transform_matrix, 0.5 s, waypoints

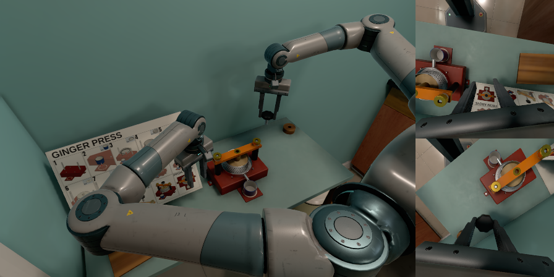R 592 -149 215, 0 0 -100, 80 60 0, 48. L 532 249 145, 1 0 -100, -15 99 0, 50. Base. Camera 52 491 841, 62 -39 -68, -56 -83 -4
right matrix: -0.603 0.798 0.002 0.592 0.798 0.603 -0.004 -0.149 -0.005 -0.001 -1.000 0.215; gripper: 0.048
left matrix: -0.989 -0.146 0.007 0.532 -0.146 0.989 0.001 0.249 -0.007 0.000 -1.000 0.145; gripper: 0.050
base: 0.000 0.000 0.000

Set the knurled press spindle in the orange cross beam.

right matrix: -0.935 0.355 0.005 0.574 0.355 0.935 -0.002 0.016 -0.005 0.000 -1.000 0.231; gripper: 0.044
left matrix: -0.989 -0.146 0.007 0.532 -0.146 0.989 0.001 0.250 -0.008 0.000 -1.000 0.145
